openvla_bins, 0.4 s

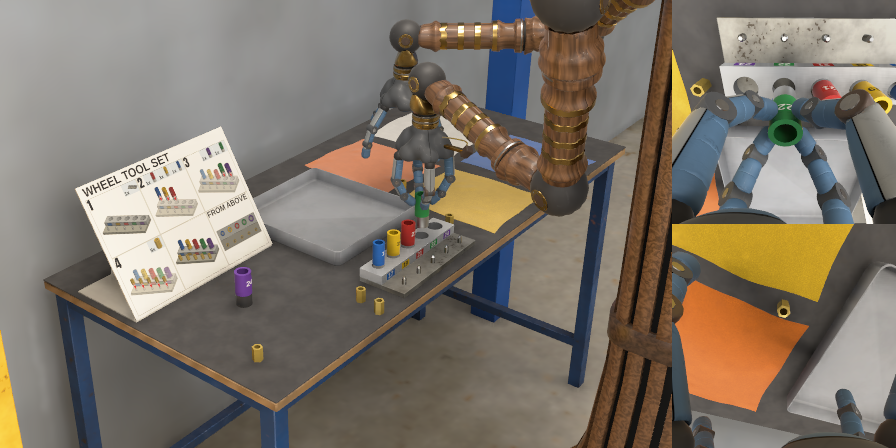R 172 -205 2568, 1 88 47, -88 23 -41, 195, tips 0 -110 179, 146 0 157, 0 109 179, -146 0 157. L 198 -60 2301, 0 88 47, 14 46 -87, 26, tips 0 24 178, 23 0 178, 1 -22 179, -23 1 179. Base. Camera 1166, 0 -88 -47

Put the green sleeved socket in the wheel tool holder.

128 128 128 128 128 128 255 128 128 128 128 128 128 128 128 128 128 128 128 129 131 130 128 128 128 15 128 128 128 128 128 128 128 128 128 128 128 128 128 128 128
